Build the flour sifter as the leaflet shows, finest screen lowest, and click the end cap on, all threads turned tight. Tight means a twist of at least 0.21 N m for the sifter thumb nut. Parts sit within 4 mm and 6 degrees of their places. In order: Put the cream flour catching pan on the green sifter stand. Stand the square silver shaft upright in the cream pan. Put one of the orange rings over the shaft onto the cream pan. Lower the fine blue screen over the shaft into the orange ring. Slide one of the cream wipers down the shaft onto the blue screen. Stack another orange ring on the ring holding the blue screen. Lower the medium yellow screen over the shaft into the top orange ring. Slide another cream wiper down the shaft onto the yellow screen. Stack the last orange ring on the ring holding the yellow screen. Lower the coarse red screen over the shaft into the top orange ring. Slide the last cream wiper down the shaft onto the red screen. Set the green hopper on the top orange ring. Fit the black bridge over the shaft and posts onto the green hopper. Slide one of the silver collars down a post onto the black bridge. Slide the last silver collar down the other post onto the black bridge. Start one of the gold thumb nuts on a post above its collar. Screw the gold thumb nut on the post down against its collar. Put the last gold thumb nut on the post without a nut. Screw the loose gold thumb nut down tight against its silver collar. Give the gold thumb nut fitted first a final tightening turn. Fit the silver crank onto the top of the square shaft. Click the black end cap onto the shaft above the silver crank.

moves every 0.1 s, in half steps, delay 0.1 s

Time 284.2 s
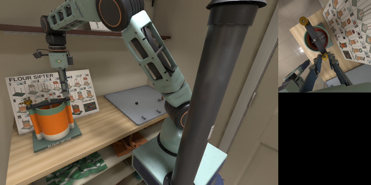C524 R415566393499600500478499598025e486487342

R502502502500564500500
hold
R500502502500504500500
hold
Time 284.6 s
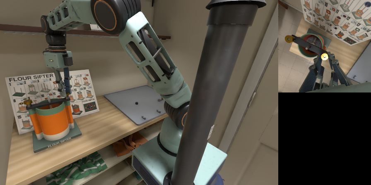C524 R415566393499600501516500599025e485487340

hold
hold
R500502502500454500512
R500502502500408500500
